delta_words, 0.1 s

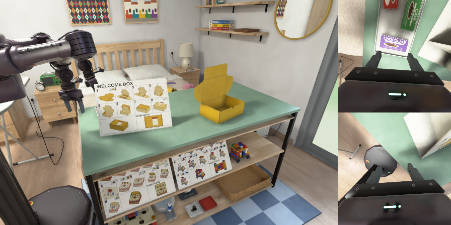R -525 466 959, 2 100 7, 97 0 -23, 73. L -493 481 1225, 21 98 3, 53 -8 -84, 74. Base. Camera 613, -1 45 89, 100 2 0

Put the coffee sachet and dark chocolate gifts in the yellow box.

R right 0 tipaway 0 L right 54 down 10 away 8 tipaway 2 cw 3 B500500500
